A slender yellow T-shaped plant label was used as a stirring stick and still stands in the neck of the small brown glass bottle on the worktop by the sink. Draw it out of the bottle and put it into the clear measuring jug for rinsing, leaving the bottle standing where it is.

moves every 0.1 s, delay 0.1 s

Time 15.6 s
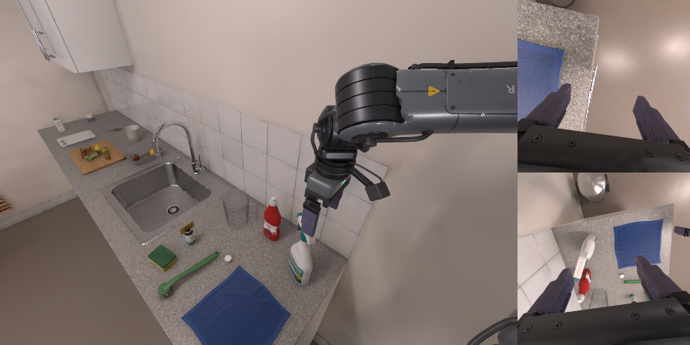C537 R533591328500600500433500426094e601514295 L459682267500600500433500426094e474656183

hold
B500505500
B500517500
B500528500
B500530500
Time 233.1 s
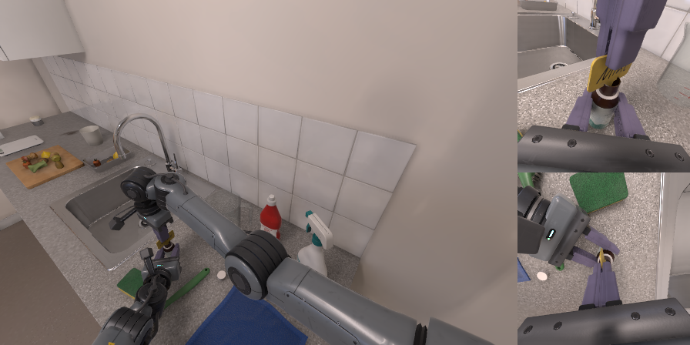C537 R428646359500600500417500556001e501598309 L427664363485534593599500516034e434601233

hold
hold
hold
hold
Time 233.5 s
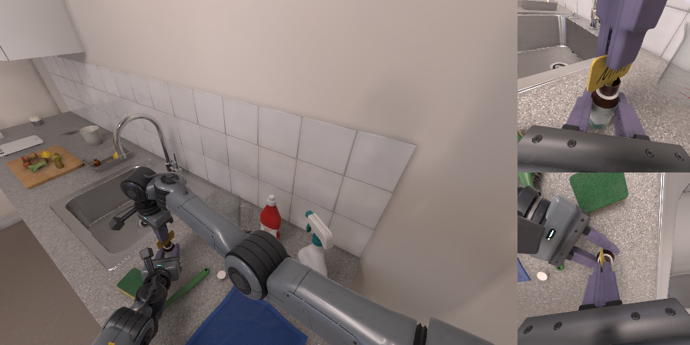C537 R428646359500600500417500556001e501598309 L427664363485534593599500516034e434601233

hold
hold
hold
hold
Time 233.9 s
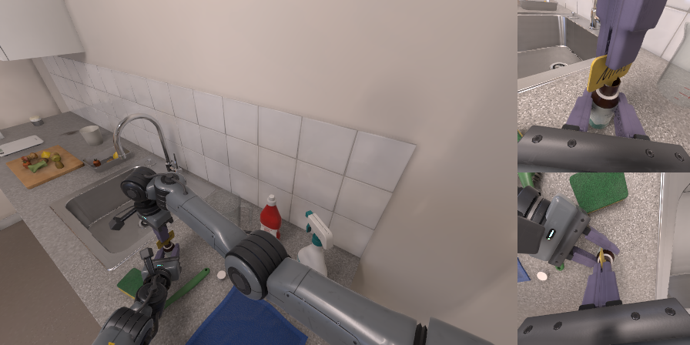C537 R428646359500600500417500556001e501598309 L427664363485534593599500516034e434601233

hold
hold
hold
hold
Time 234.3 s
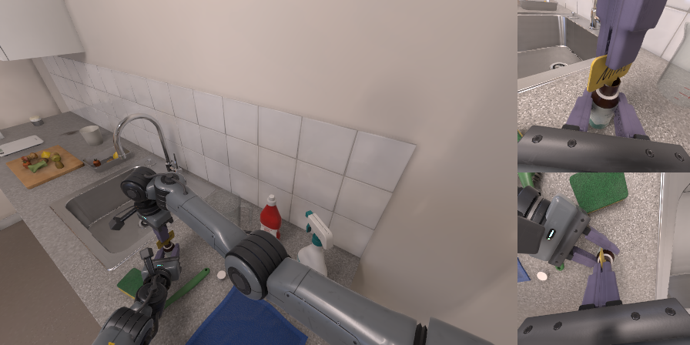C537 R428646359500600500417500556001e501598309 L427664363485534593599500516034e434601233

hold
hold
hold
R499486500
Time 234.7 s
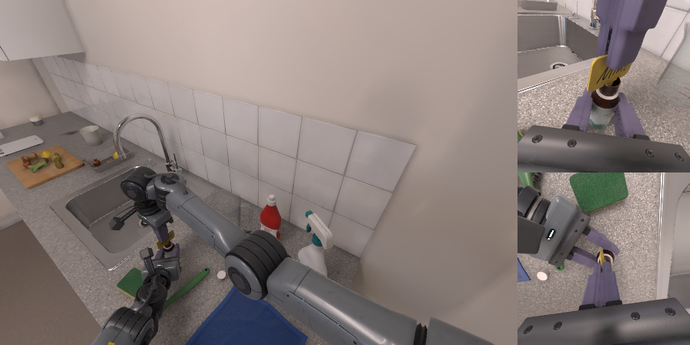C537 R428646359500600500417500556001e501598309 L427664363485534593599500516034e434601233

hold
hold
hold
hold
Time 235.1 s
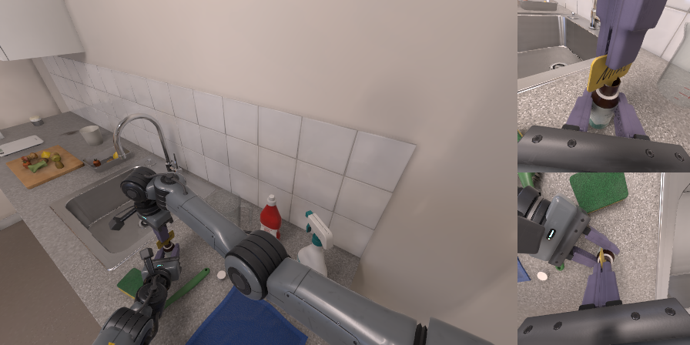C537 R428646359500600500417500556001e501598309 L427664363485534593599500516034e434601233

hold
hold
hold
hold
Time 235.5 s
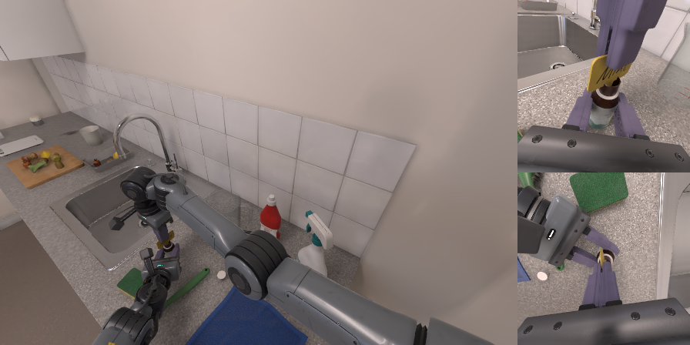C537 R428646359500600500417500556001e501598309 L427664363485534593599500516034e434601233

hold
hold
hold
hold
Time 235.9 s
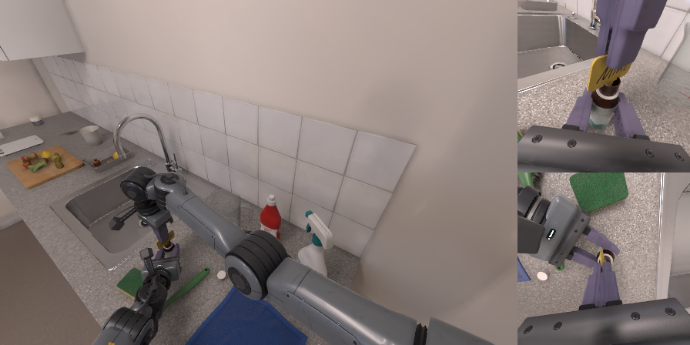C537 R428646359500600500417500556001e501598309 L427664363485534593599500516034e434601233

hold
hold
hold
hold
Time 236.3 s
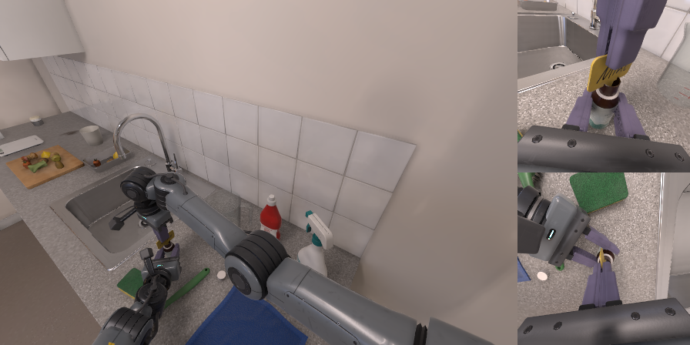C537 R428646359500600500417500556001e501598309 L427664363485534593599500516034e434601233

hold
hold
hold
hold
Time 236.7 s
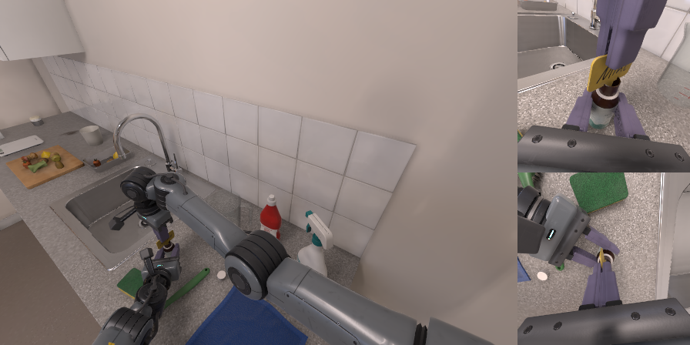C537 R428646359500600500417500556001e501598309 L427664363485534593599500516034e434601233

hold
hold
hold
hold
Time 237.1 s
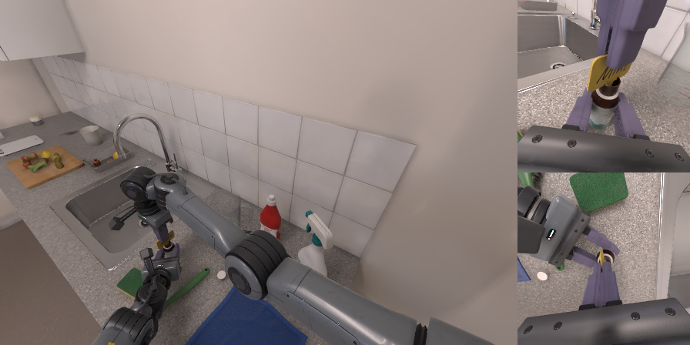C537 R428646359500600500417500556001e501598309 L427664363485534593599500516034e434601233

hold
hold
hold
hold
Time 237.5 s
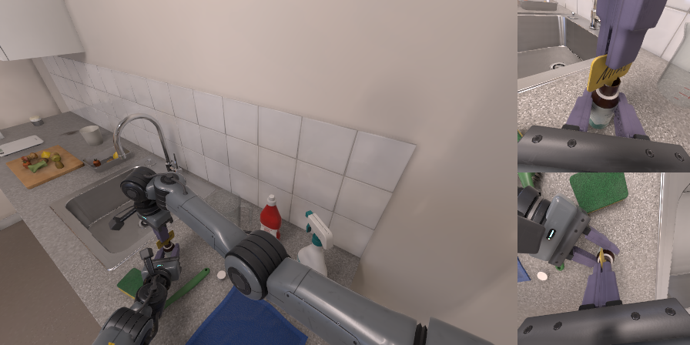C537 R428646359500600500417500556001e501598309 L427664363485534593599500516034e434601233

hold
hold
hold
hold
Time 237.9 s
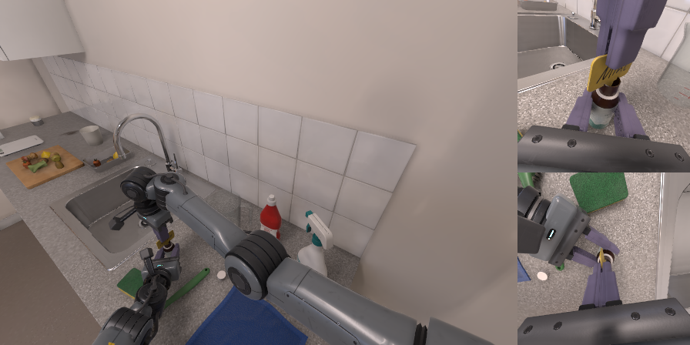C537 R428646359500600500417500556001e501598309 L427664363485534593599500516034e434601233

hold
hold
hold
hold
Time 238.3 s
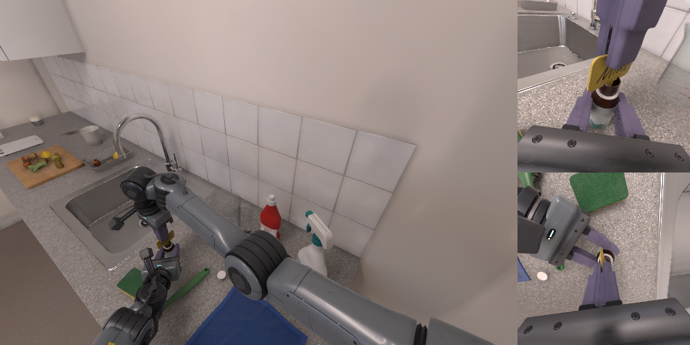C537 R428646359500600500417500556001e501598309 L427664363485534593599500516034e434601233

hold
hold
hold
hold
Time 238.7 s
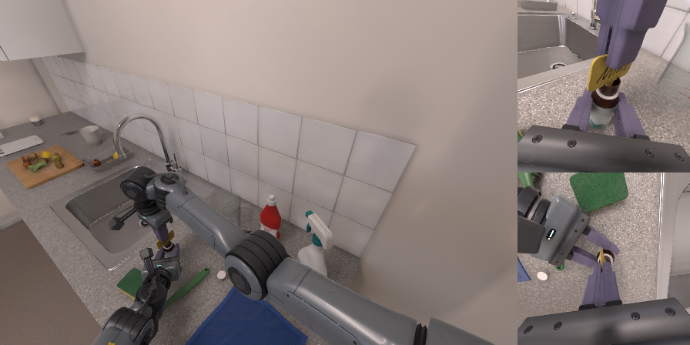C537 R428646359500600500417500556001e501598309 L427664363485534593599500516034e434601233

hold
hold
hold
hold
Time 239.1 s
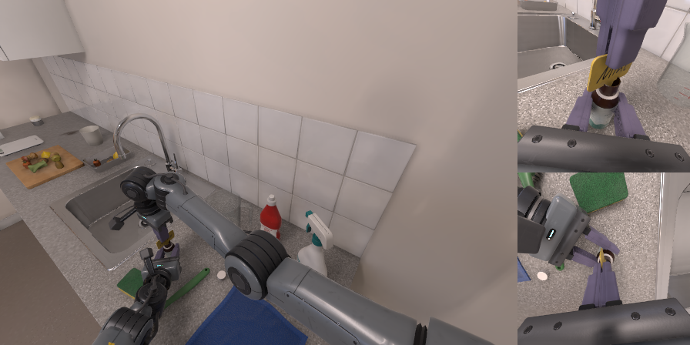C537 R428646359500600500417500556001e501598309 L427664363485534593599500516034e434601233

hold
hold
hold
hold
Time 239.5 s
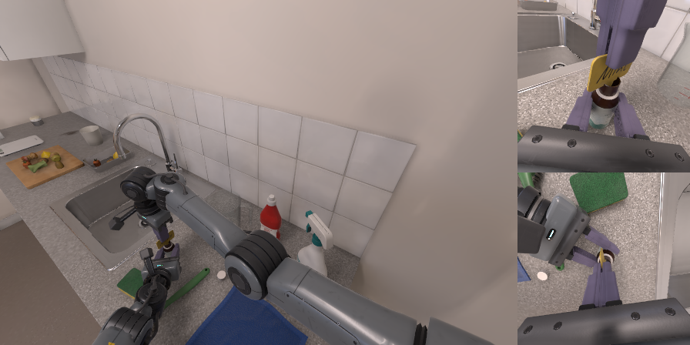C537 R428646359500600500417500556001e501598309 L427664363485534593599500516034e434601233

hold
hold
hold
hold
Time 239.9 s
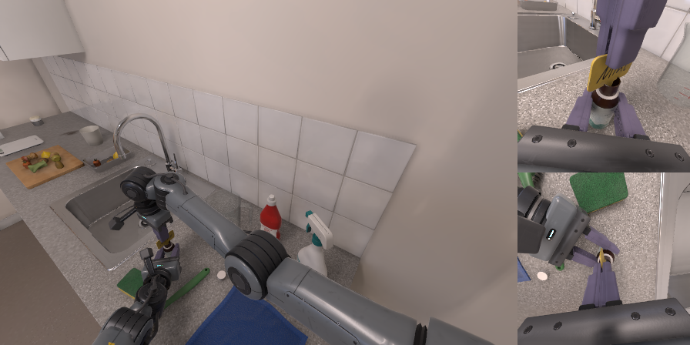C537 R428646359500600500417500556001e501598309 L427664363485534593599500516034e434601233

hold
hold
hold
hold
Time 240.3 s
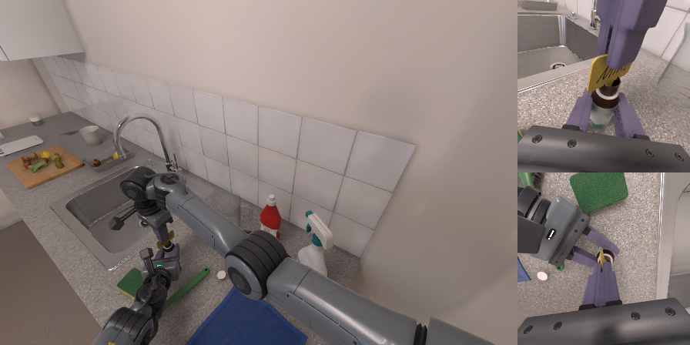C537 R428646359500600500417500556001e501598309 L427664363485534593599500516034e434601233

hold
hold
hold
hold
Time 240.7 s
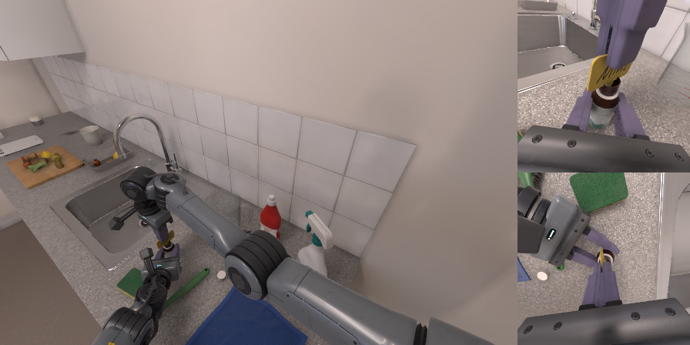C537 R428646359500600500417500556001e501598309 L427664363485534593599500516034e434601233

hold
hold
hold
hold
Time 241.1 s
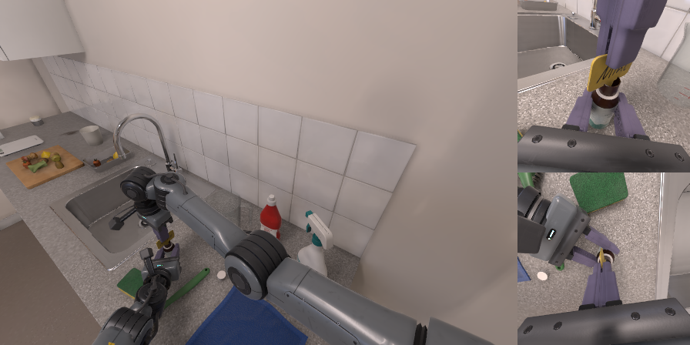C537 R428646359500600500417500556001e501598309 L427664363485534593599500516034e434601233

hold
hold
hold
hold
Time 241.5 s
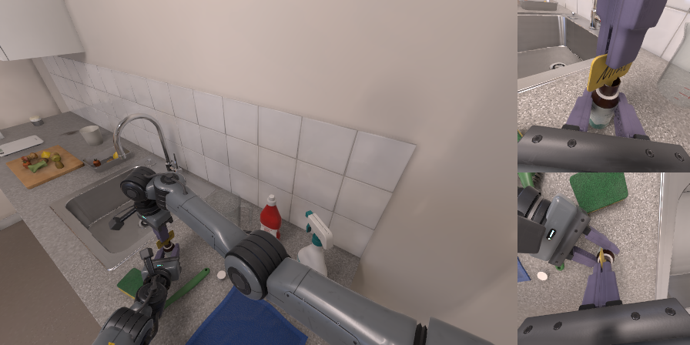C537 R428646359500600500417500556001e501598309 L427664363485534593599500516034e434601233

hold
hold
hold
hold
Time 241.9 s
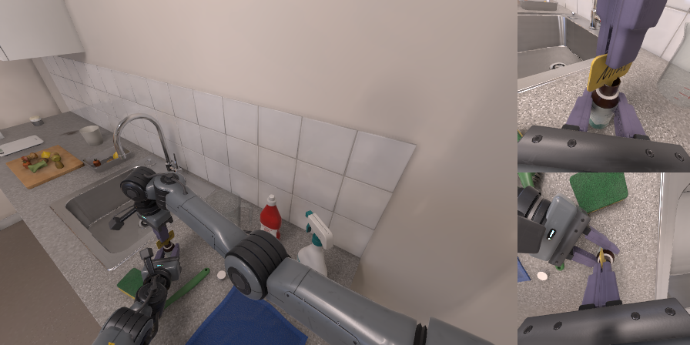C537 R428646359500600500417500556001e501598309 L427664363485534593599500516034e434601233

hold
hold
hold
hold
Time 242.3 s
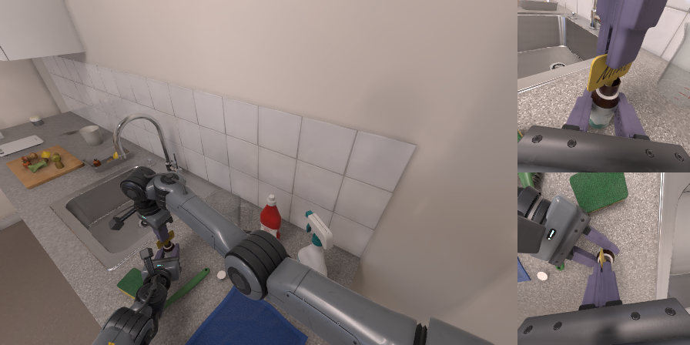C537 R428646359500600500417500556001e501598309 L427664363485534593599500516034e434601233

hold
hold
hold
hold
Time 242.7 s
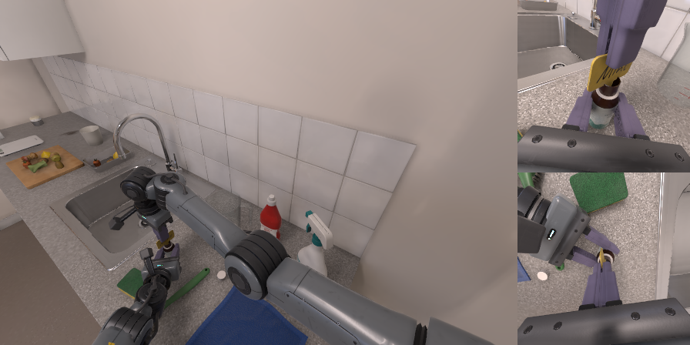C537 R428646359500600500417500556001e501598309 L427664363485534593599500516034e434601233

hold
hold
hold
hold
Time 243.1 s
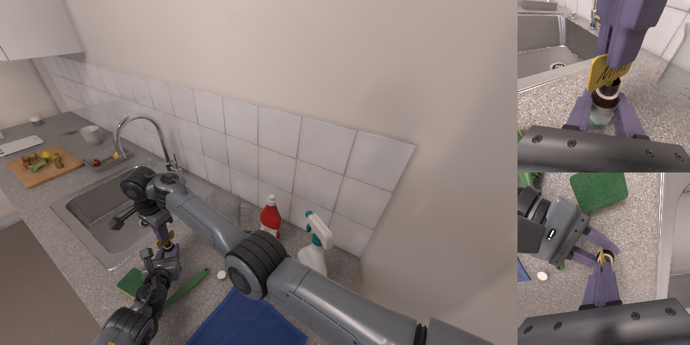C537 R428646359500600500417500556001e501598309 L427664363485534593599500516034e434601233

hold
hold
hold
hold
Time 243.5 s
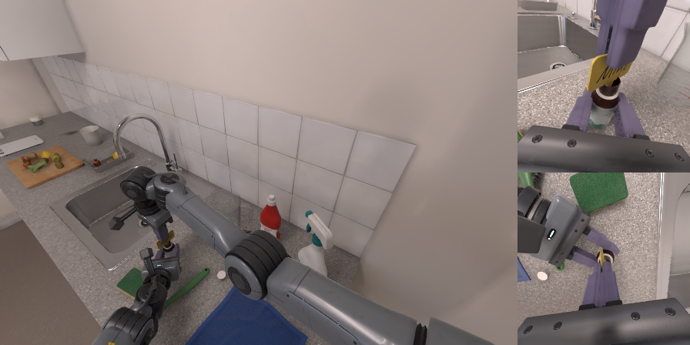C537 R428646359500600500417500556001e501598309 L427664363485534593599500516034e434601233

hold
hold
hold
hold
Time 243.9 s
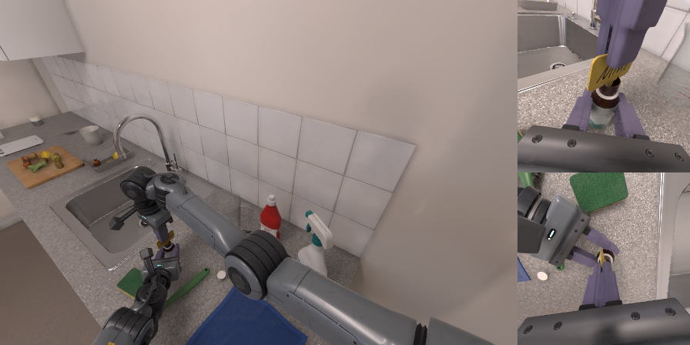C537 R428646359500600500417500556001e501598309 L427664363485534593599500516034e434601233

hold
hold
hold
R499486500
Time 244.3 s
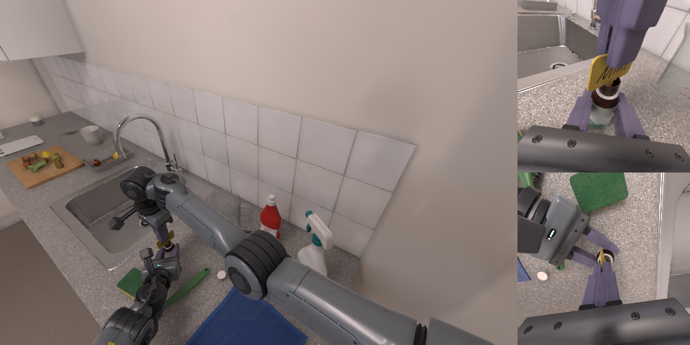C537 R428646359500600500417500556001e501598309 L427664363485534593599500516034e434601233

hold
hold
hold
hold
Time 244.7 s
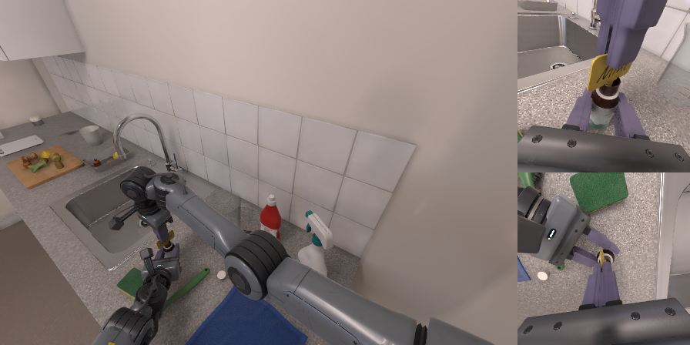C537 R428646358500600500417500556001e501598309 L427664363485534593599500516034e434601233

hold
hold
hold
hold
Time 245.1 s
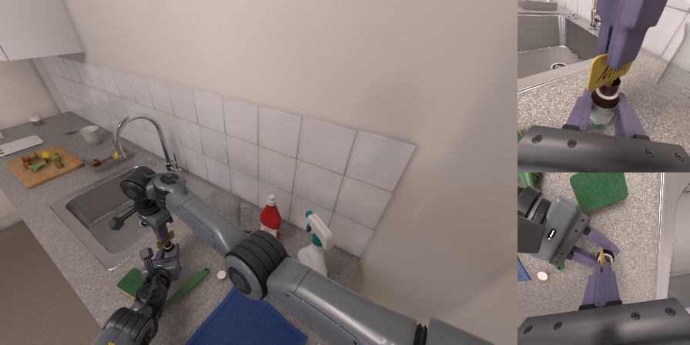C537 R428646358500600500417500556001e501598309 L427664363485534593599500516034e434601233

hold
hold
hold
hold
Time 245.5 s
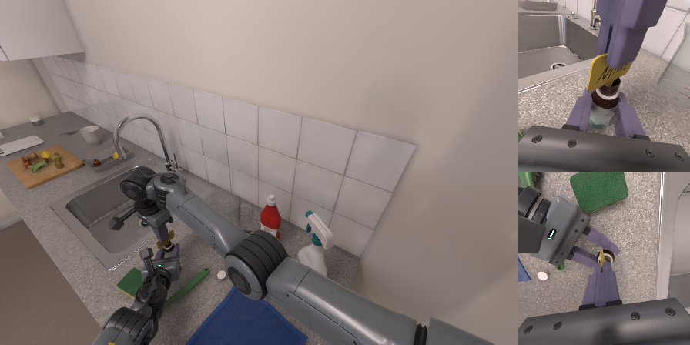C537 R428646358500600500417500556001e501598309 L427664363485534593599500516034e434601233

hold
hold
hold
hold
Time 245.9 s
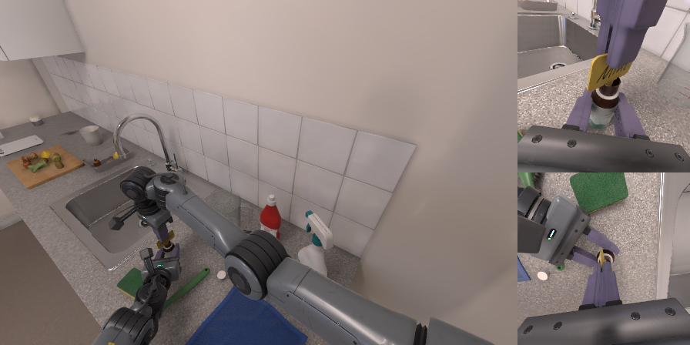C537 R428646358500600500417500556001e501598309 L427664363485534593599500516034e434601233

hold
hold
hold
hold
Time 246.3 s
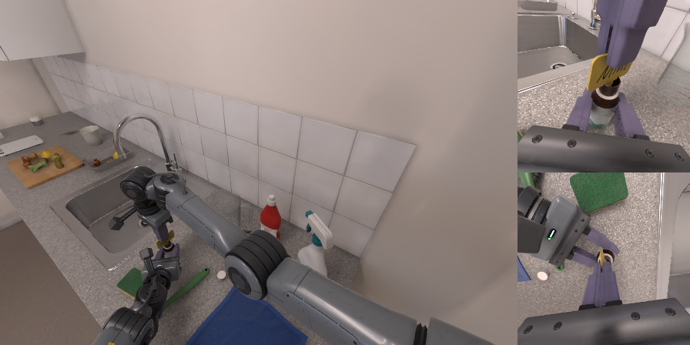C537 R428646358500600500417500556001e501598309 L427664363485534593599500516034e434601233

hold
hold
hold
hold
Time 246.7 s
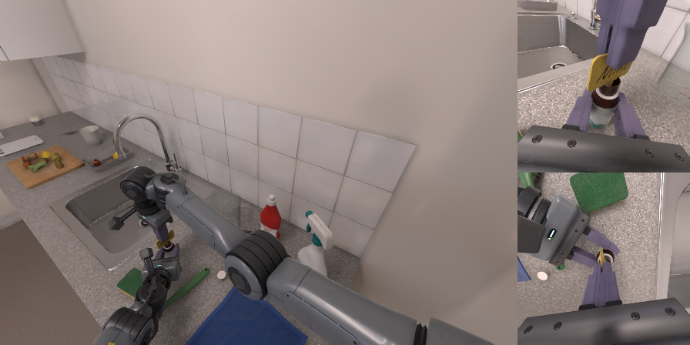C537 R428646358500600500417500556001e501598309 L427664363485534593599500516034e434601233

hold
hold
hold
hold
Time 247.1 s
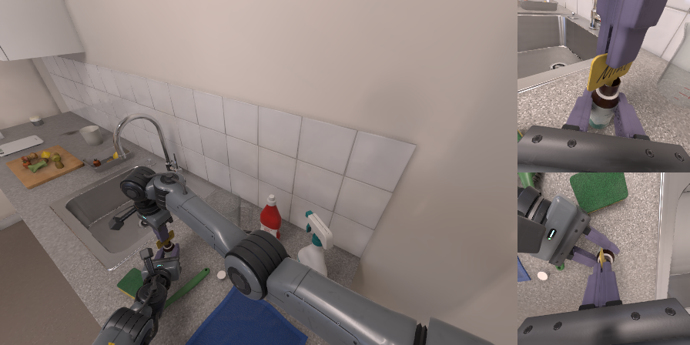C537 R428646358500600500417500556001e501598309 L427664363485534593599500516034e434601233

hold
hold
hold
hold
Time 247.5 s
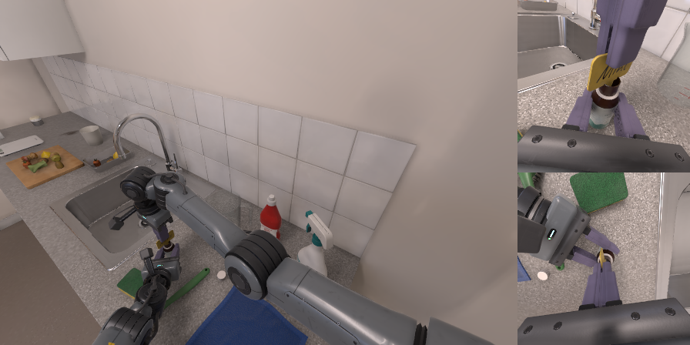C537 R428646358500600500417500556001e501598309 L427664363485534593599500516034e434601233

hold
hold
hold
hold
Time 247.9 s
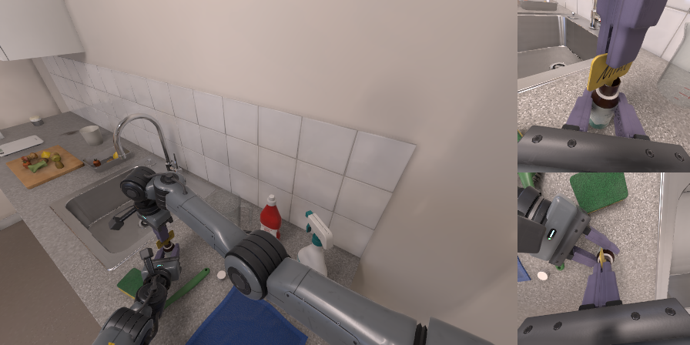C537 R428646358500600500417500556001e501598309 L427664363485534593599500516034e434601233

hold
hold
hold
hold
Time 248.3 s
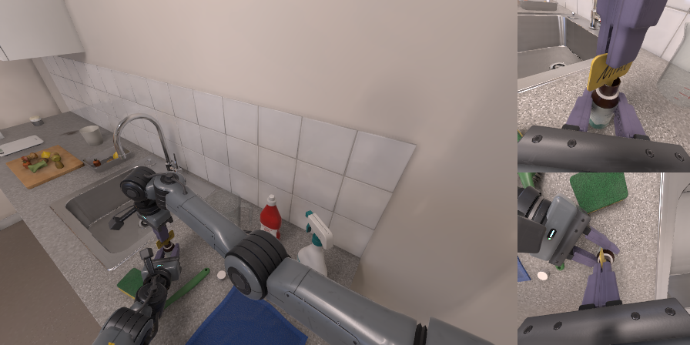C537 R428646358500600500417500556001e501598309 L427664363485534593599500516034e434601233

hold
hold
hold
hold
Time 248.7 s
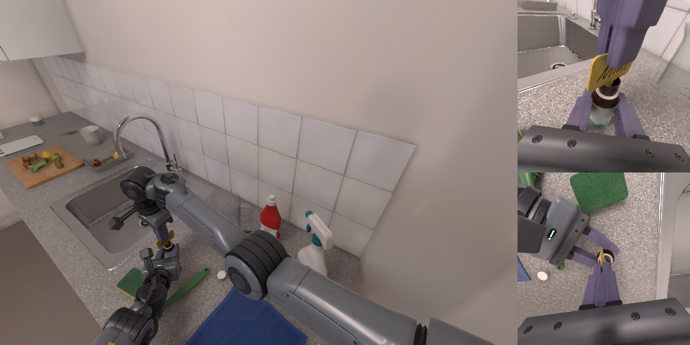C537 R428646358500600500417500556001e501598309 L427664363485534593599500516034e434601233

hold
hold
hold
hold
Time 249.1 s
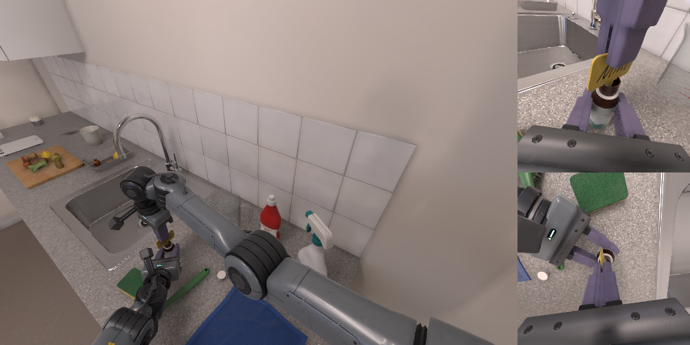C537 R428646358500600500417500556001e501598309 L427664363485534593599500516034e434601233

hold
hold
hold
hold
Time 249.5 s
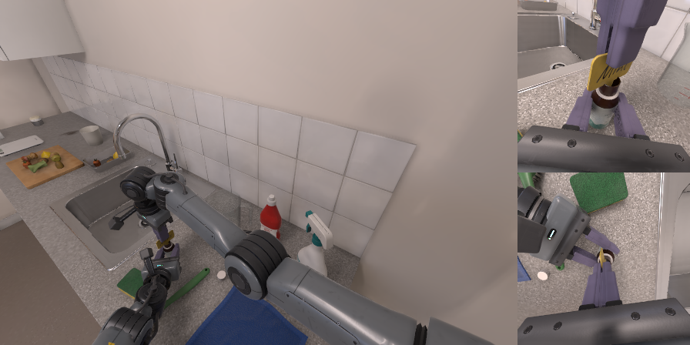C537 R428646358500600500417500556001e501598309 L427664363485534593599500516034e434601233

hold
hold
hold
hold
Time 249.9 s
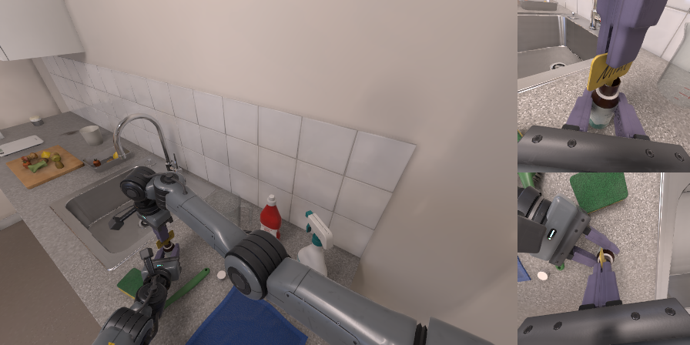C537 R428646358500600500417500556001e501598309 L427664363485534593599500516034e434601233

hold
hold
hold
hold
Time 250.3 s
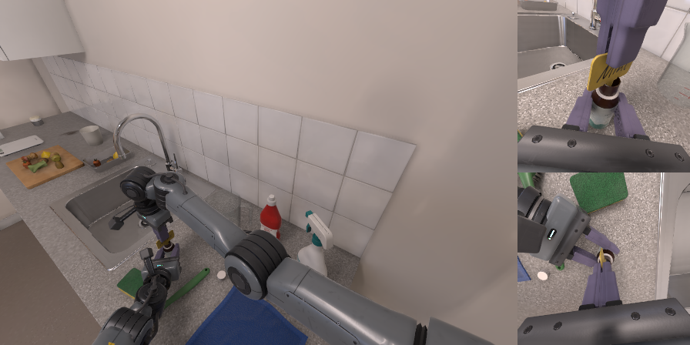C537 R428646358500600500417500556001e501598309 L427664363485534593599500516034e434601233

hold
hold
hold
hold
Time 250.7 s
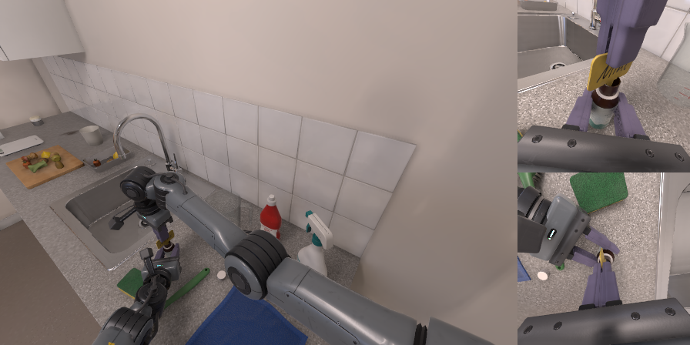C537 R428646358500600500417500556001e501598309 L427664363485534593599500516034e434601233

hold
hold
hold
hold
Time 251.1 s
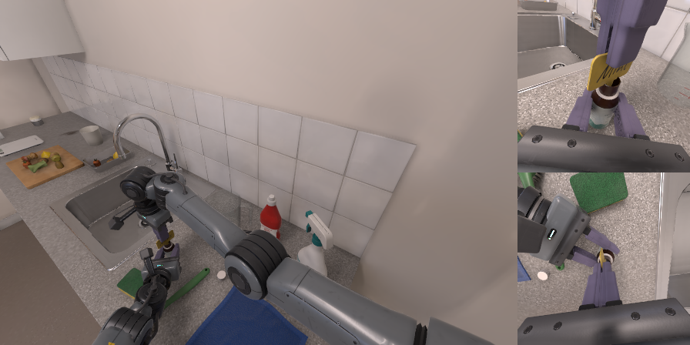C537 R428646358500600500417500556001e501598309 L427664363485534593599500516034e434601233

hold
hold
hold
hold
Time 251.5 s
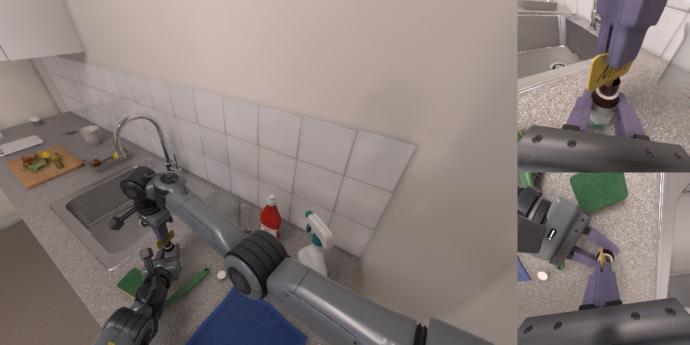C537 R428646358500600500417500556001e501598309 L427664363485534593599500516034e434601233

hold
hold
R500486501
hold
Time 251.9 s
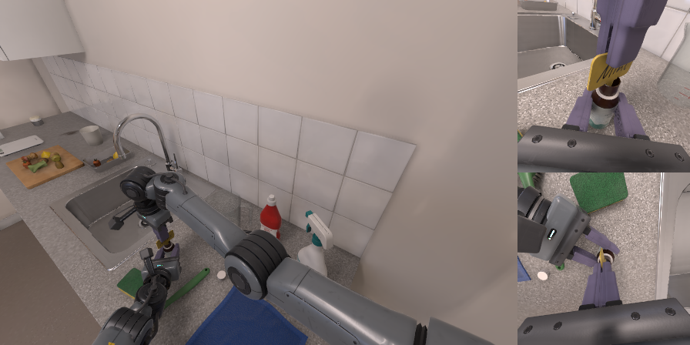C537 R428646358500600500417500556001e501598309 L427664363485534593599500516034e434601233

hold
hold
hold
hold
